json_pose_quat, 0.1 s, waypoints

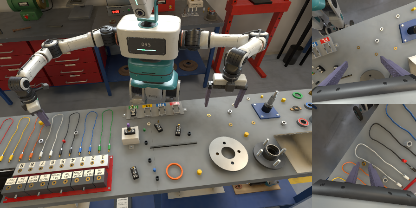R 501 -491 32, 0 0 -100, 73 69 0, 34. L 362 397 142, 0 0 -100, -7 100 0, 128. Base. Camera 1007 204 797, -67 -13 -73, -16 99 -3
{"right": {"position": [0.501, -0.491, 0.032], "rotation": [0.000, 0.395, 0.918, 0.002], "gripper": 0.034}, "left": {"position": [0.362, 0.397, 0.142], "rotation": [0.002, 0.037, -0.999, 0.000], "gripper": 0.128}, "base": [0.000, 0.000, 0.000]}

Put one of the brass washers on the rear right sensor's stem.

{"right": {"position": [0.501, -0.491, 0.024], "rotation": [0.001, 0.537, 0.844, 0.001], "gripper": 0.031}}
